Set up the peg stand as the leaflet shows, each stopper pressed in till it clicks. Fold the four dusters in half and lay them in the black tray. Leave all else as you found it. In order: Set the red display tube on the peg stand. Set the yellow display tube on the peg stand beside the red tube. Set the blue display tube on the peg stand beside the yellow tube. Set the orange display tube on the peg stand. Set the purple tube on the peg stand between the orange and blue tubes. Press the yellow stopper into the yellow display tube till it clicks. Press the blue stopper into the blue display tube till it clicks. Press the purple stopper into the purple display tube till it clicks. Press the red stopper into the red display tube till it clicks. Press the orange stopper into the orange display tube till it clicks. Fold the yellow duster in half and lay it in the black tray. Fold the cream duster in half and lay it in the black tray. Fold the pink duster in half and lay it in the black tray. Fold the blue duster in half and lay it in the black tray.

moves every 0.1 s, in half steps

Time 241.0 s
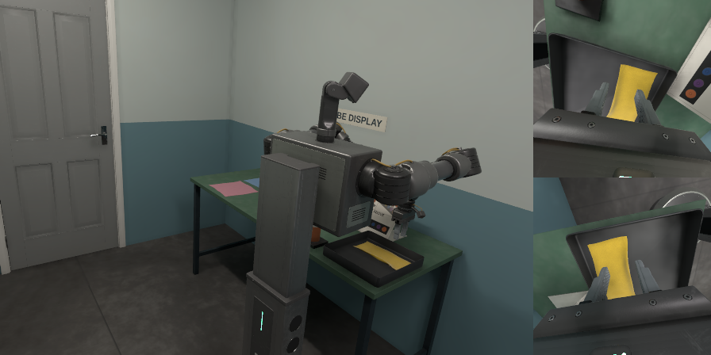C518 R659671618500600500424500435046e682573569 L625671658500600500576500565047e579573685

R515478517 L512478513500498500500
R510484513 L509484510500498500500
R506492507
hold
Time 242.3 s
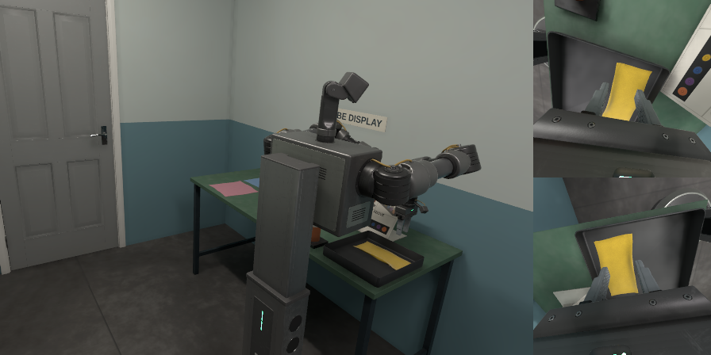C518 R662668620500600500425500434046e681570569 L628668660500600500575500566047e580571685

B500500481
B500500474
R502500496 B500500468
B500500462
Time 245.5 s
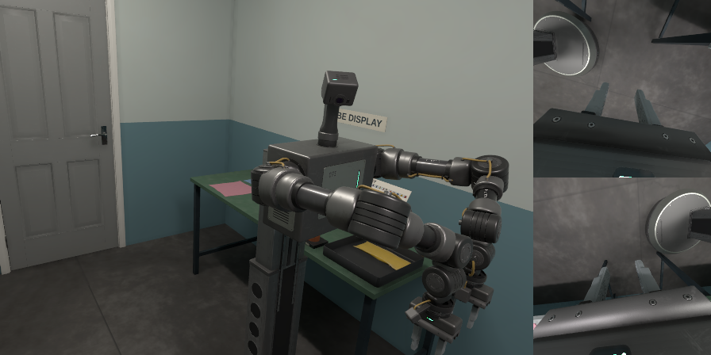C518 R615668440500600500433500574046e562570420 L654668475500600500567500426047e678571521

B500500451
R502498501 B500500458
L501500503 B500500463
L503500503 B500500469
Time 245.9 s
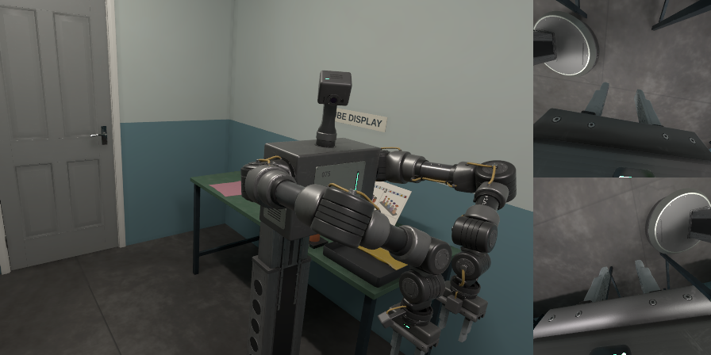C518 R597668431500600500445500583046e544570419 L641668460500600500556500417047e672571504

R501500503 B500500476
B500500483
R504500502 B500500489
B500500494
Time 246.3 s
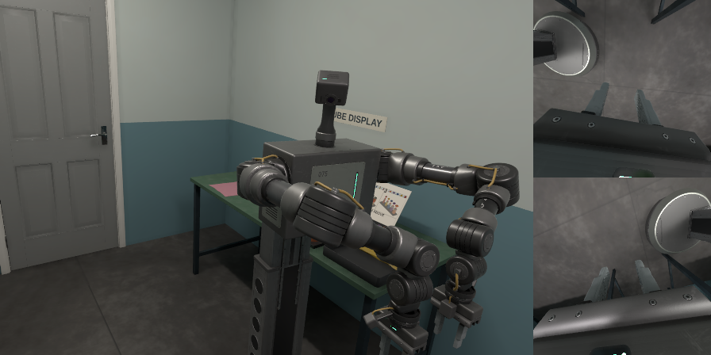C518 R591668429500600500449500586046e537570420 L636668456500600500551500414047e670571498

hold
R499500502 L502498501
hold
hold
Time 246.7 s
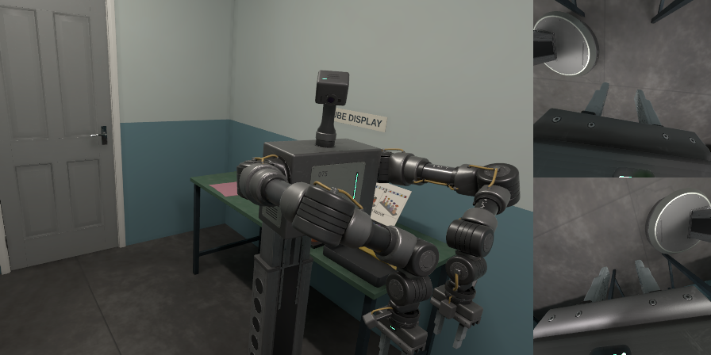C518 R590668429500600500450500586046e537570420 L635668455500600500551500414047e670571497

L499500502
hold
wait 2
B499500500
B496500500
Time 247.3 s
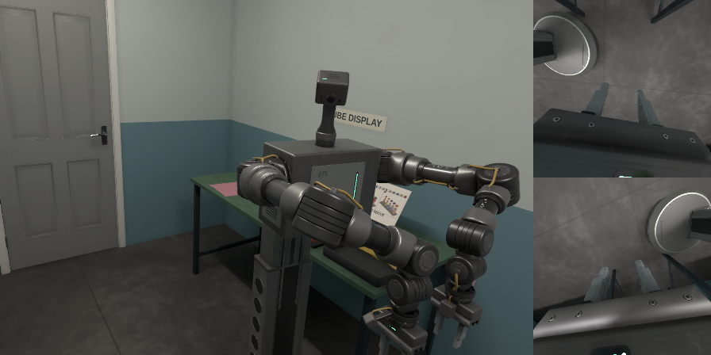C518 R590668429500600500450500586046e537570420 L635668455500600500551500414047e670571498

B490500500
B484500500
B479500499
B473500499
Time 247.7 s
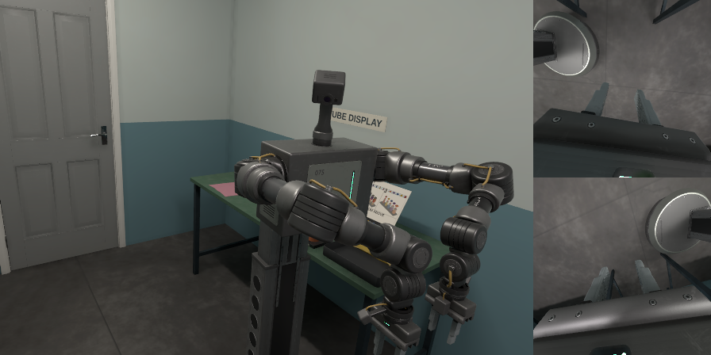C518 R587668434500600500450500586046e534571425 L633668460500600500551501414047e667571502

B468500499
B462500500
B458500500
B453500499
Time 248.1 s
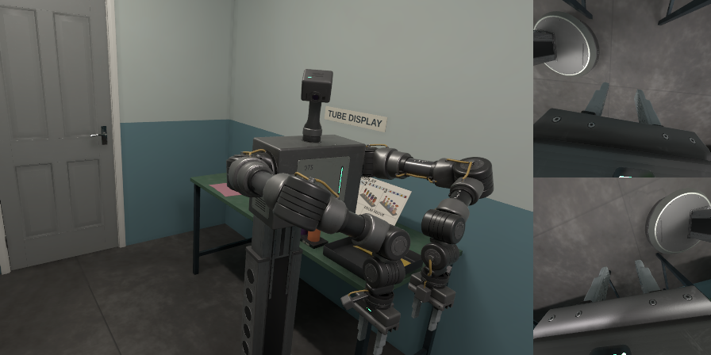C518 R580668446500600500450500587046e526570438 L625668473500600501550501414047e659571515

B449500499
B445500499
B441500499
B438500499
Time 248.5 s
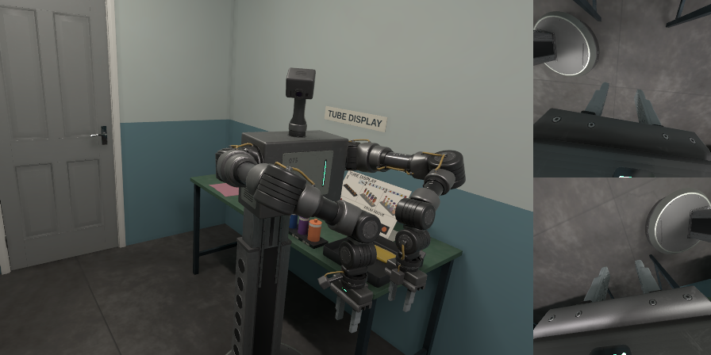C518 R568668466500600500450500587046e514570457 L613668493500600500550501414047e648571535

B434500499
B430500499
B429500499
B427500499
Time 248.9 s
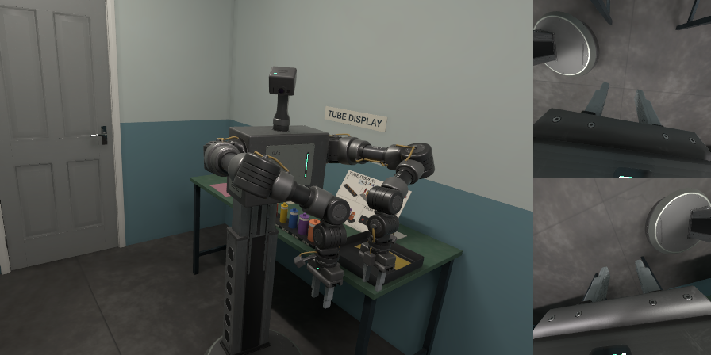C518 R553668491500600500450500587046e500571482 L599668517500600500550500413047e633571559

B425500499
B423500499
B422500499
B421500499
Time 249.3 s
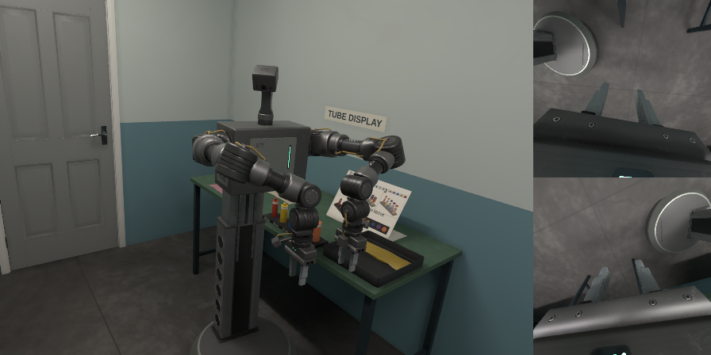C518 R537668518500600500451500587046e484571509 L583668544500600500550501413047e617571586

B421500499
B423500499
B423500499
B424500499
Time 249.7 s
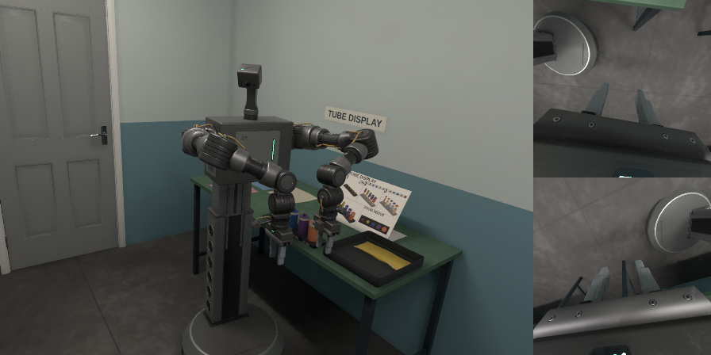C518 R521668546500600500451500587046e467570537 L566668572500600500550500413047e601571614

B425500499
B428500499
B431500499
B433500499
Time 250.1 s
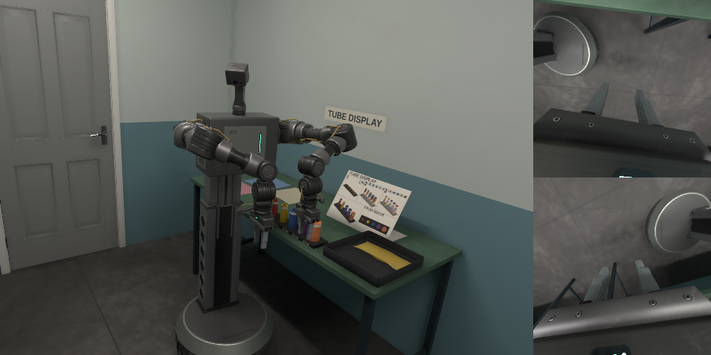C518 R505668572500600500451500587046e452570564 L551668598500600500549500413047e586571640

B436500499
B439500499
B442500499
B447500499
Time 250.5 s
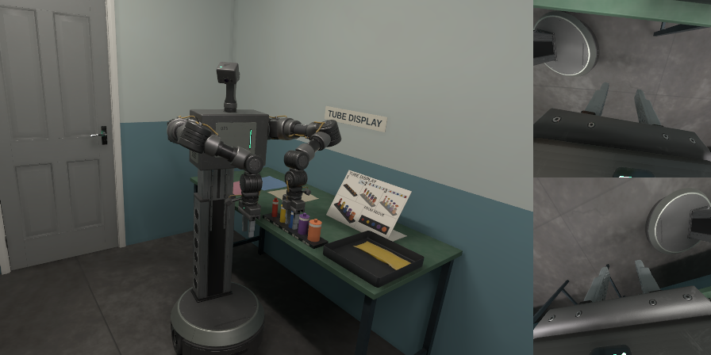C518 R494668592500600500451500587046e439571586 L540668618500600500549500413047e573571662

B452500499
B457500499
B461500500
B466500500
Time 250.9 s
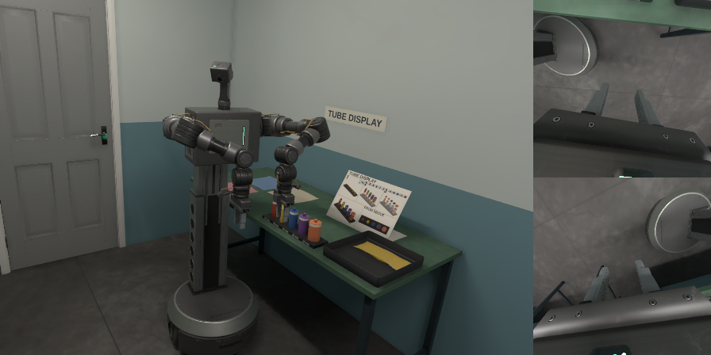C518 R483668610500600500451500587046e430570602 L529668636500600500549500413047e564571678

B472500500
B477500499
B482500500
B488500500
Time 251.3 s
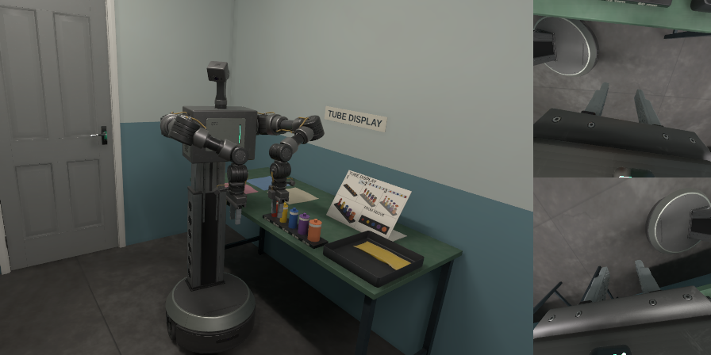C518 R478668619500600500451500587046e425570611 L524668645500600500549500413047e559571686

B494500500
hold
hold
hold
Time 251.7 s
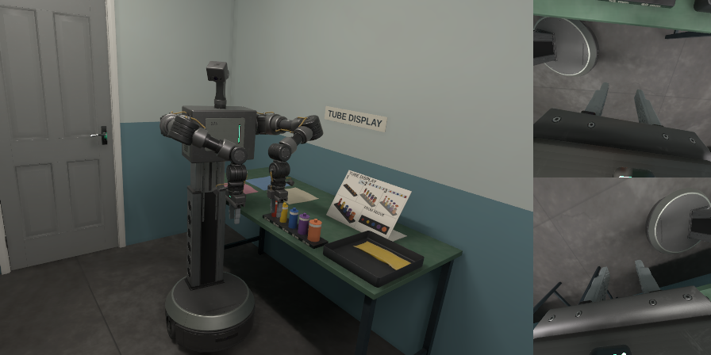C518 R477668620500600500452500587046e424570612 L523668646500600500549500413047e558571688

hold
hold
hold
B500500504
